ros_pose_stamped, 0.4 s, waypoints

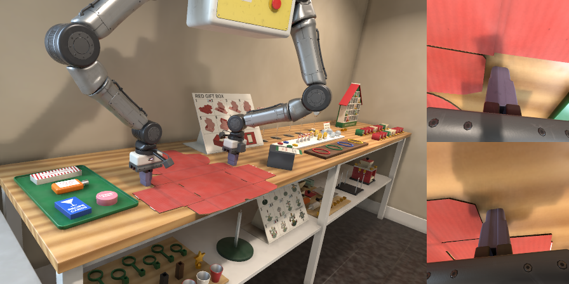R 138 -137 872, -1 2 -100, 28 -96 -2, 0. L 18 274 872, 1 -3 -100, -28 96 -3, 0. Base. Camera -892 542 1281, 84 -47 -26, -46 -88 11
right_pose: {position: {x: 0.1375, y: -0.1371, z: 0.8722}, orientation: {x: -0.990, y: -0.141, z: 0.003, w: 0.012}}
right_gripper: {position: 0.0000}
left_pose: {position: {x: 0.0179, y: 0.2742, z: 0.8722}, orientation: {x: -0.140, y: 0.990, z: -0.015, w: 0.003}}
left_gripper: {position: 0.0000}
base: {forward: 0.0000, left: 0.0000, turn_left: 0.000}

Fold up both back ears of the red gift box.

right_pose: {position: {x: 0.1368, y: -0.1255, z: 0.8722}, orientation: {x: -0.990, y: -0.142, z: 0.004, w: 0.015}}
left_pose: {position: {x: 0.0195, y: 0.2643, z: 0.8722}, orientation: {x: -0.139, y: 0.990, z: -0.019, w: 0.001}}
